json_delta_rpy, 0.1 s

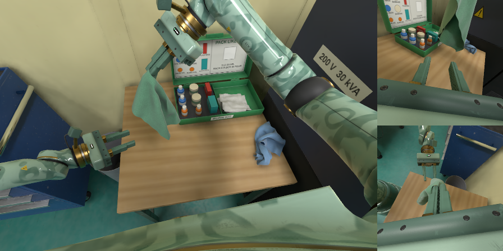R 469 4 411, -9 73 -67, 87 39 31, 2. L 419 126 191, 37 -89 -25, -92 -39 1, 38. Base. Head -11 56. Camera 105 -14 687, 55 -11 -83, -20 -98 0

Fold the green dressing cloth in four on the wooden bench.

{"right": {"grip": 0.04}, "left": {"position": {"x": 6.3, "y": -4.8, "z": -1.7}, "rotation": {"roll": -1.0, "pitch": -0.3, "yaw": -2.3}}}
